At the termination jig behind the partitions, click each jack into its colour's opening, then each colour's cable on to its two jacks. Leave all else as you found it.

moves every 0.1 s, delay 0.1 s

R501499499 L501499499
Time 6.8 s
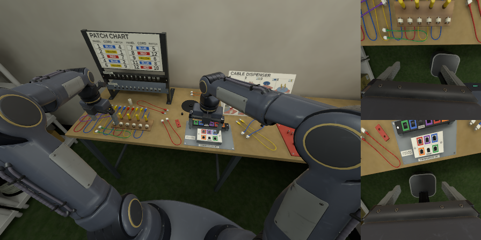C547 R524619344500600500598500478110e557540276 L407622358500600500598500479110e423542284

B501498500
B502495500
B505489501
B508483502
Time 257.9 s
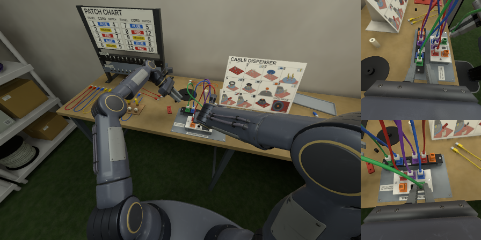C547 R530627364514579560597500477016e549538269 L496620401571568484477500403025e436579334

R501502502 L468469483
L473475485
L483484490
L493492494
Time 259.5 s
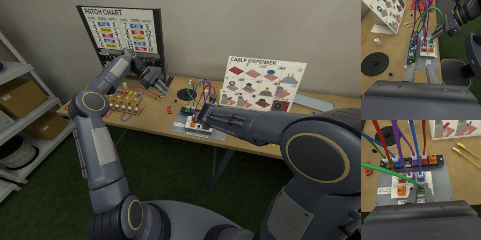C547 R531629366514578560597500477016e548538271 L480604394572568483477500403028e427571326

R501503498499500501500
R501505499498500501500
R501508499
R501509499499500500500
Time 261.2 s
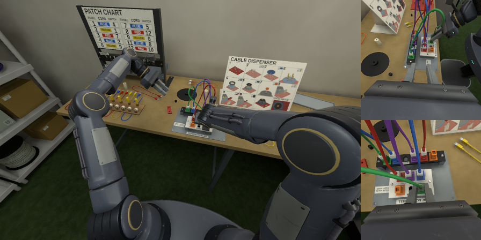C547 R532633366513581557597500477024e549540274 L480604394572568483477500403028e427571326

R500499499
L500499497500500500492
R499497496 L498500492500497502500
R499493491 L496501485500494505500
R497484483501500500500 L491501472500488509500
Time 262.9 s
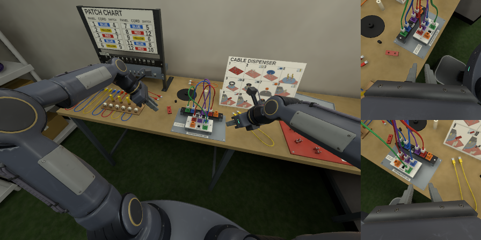C547 R557611348475582551590501543040e582538245 L470607367552585510521498402020e422543286

R538489491504474503500
R528492493504481502500
R516495496503489501500
R506498497501495501500
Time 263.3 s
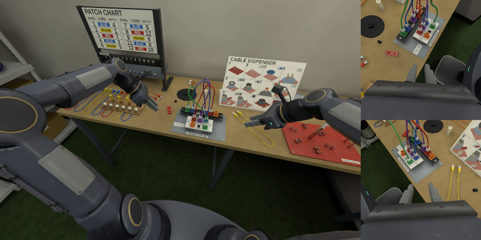C547 R571607345456579543571501571040e586539246 L470607367552585510521498402020e421543286

hold
hold
hold
hold
hold
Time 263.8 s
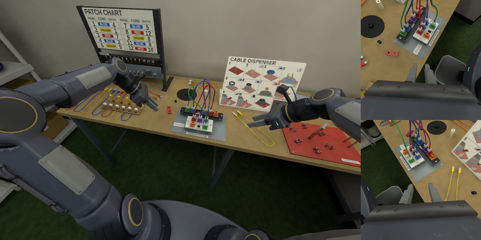C547 R573607345453578541567501574040e587540246 L470607367552585510521498402020e422543286

hold
R500500499 L499499499
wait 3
B502501499
B511502496
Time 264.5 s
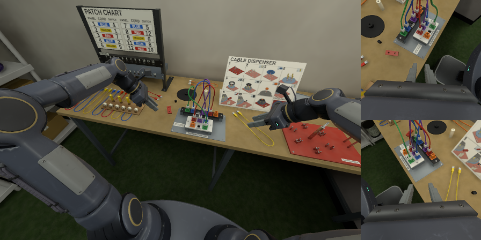C547 R573607345453578541567501574040e587540246 L470607367552585510521498402020e422543286

R499500500 B524504492
B537507488
B548509484
B555510481
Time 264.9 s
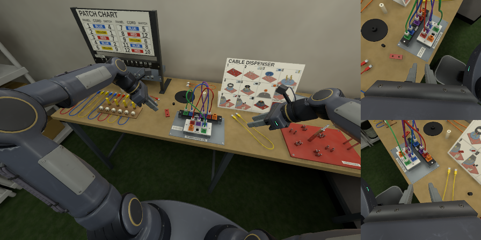C547 R573607346453578542568501574040e587540248 L470607368552585510521499402020e422543288

B561511479
B562511479
B559511479
B557510480
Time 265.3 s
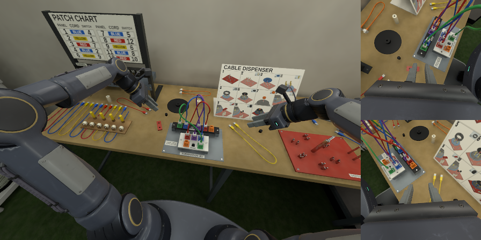C547 R573607345453578541567501574040e587540246 L470608367552585509521498402020e422543286

B550509483
B540507487
B528506490
B515503494
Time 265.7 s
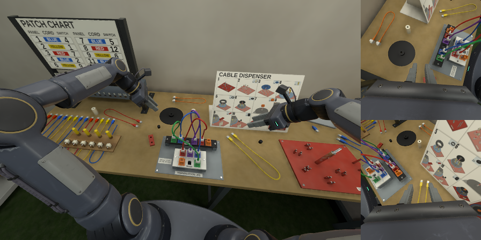C547 R573607345453578541567501574040e587540245 L470608367552585509521498402020e422543285

hold
hold
hold
hold
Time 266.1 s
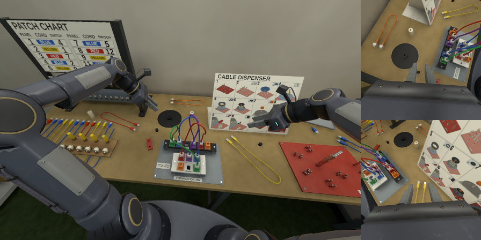C547 R573607345453578542567501574040e587540246 L469607367552585510521498402020e422543286

hold
hold
hold
L502498505499500504500
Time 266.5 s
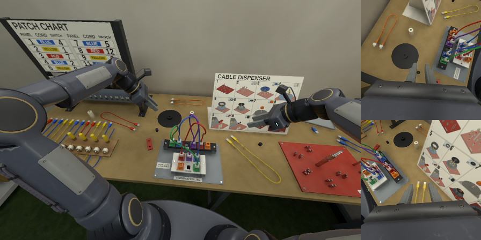C547 R573607345453578541567501574040e587540246 L470607367552585510521498402020e422543286

L505496513498500509500
L510494526497499516500
L514491537496499523500
L517491542496499525500
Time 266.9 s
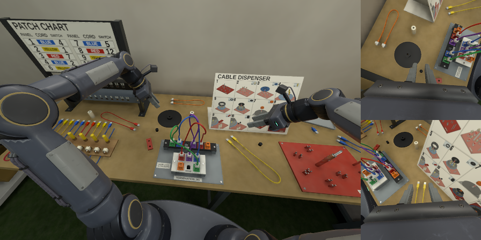C547 R573607345453578542567501574040e587540247 L472606373541591507522498402020e424545295

L517492543496499524500
L518502540498498515500
L520514540500498505500
L520526539503499494500
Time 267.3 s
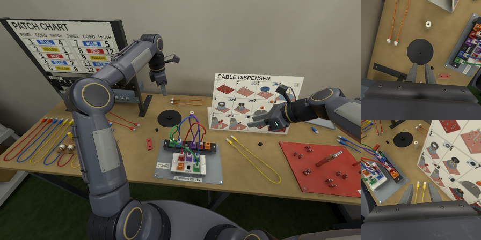C547 R573607345453578542568501574040e587540246 L479604391511599502524499403020e442556318

L522534537505499485500
L522538536506499481500
L521538536506499480500
L520537533505499481500
